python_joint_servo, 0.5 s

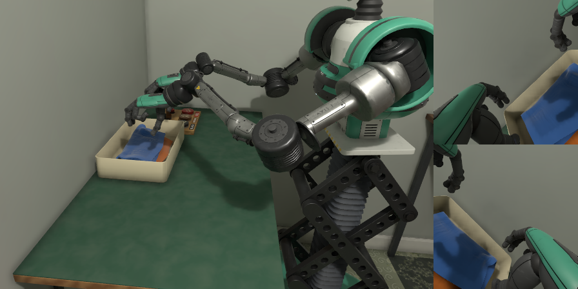R joints 33 35 -28 102 19 -61 26, 612 -208 159, 32 -3 -95, 94 12 31, 59, tips 15 10 124, 24 84 125, 6 84 125, -10 40 66, -21 39 60. L joints 59 20 -63 88 13 -63 50, 625 -4 162, 33 -2 -94, -92 21 -33, 58, tips 15 -11 124, 24 -83 125, 6 -83 126, -10 -40 66, -21 -39 60. Torso joints 299. Base. Camera 396 909 557, 0 -90 -44, -100 -2 4
right.servo_j([0.585, 0.612, -0.485, 1.782, 0.335, -1.068, 0.452])
right.gripper.move(0.059)
right.move_thumb(0.015, 0.010, 0.124)
right.move_index(0.024, 0.084, 0.125)
right.move_middle(0.006, 0.084, 0.125)
right.move_ring(-0.010, 0.040, 0.066)
right.move_little(-0.021, 0.039, 0.060)
left.servo_j([1.028, 0.346, -1.093, 1.541, 0.226, -1.105, 0.876])
left.gripper.move(0.058)
left.move_thumb(0.015, -0.011, 0.124)
left.move_index(0.024, -0.083, 0.125)
left.move_middle(0.006, -0.083, 0.126)
left.move_ring(-0.010, -0.040, 0.066)
left.move_little(-0.021, -0.039, 0.060)
torso.move(0.299)
base.move(0.000, 0.000, 0.000)

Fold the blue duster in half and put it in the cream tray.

right.servo_j([0.432, 0.739, -0.398, 2.099, 0.416, -1.273, 0.538])
right.gripper.move(0.075)
right.move_thumb(0.015, 0.000, 0.124)
right.move_index(0.024, 0.093, 0.125)
right.move_middle(0.007, 0.093, 0.125)
left.servo_j([0.977, 0.486, -1.081, 1.889, 0.308, -1.346, 0.923])
left.gripper.move(0.075)
left.move_thumb(0.015, 0.000, 0.124)
left.move_index(0.024, -0.094, 0.125)
left.move_middle(0.006, -0.094, 0.126)
left.move_ring(-0.010, -0.041, 0.065)
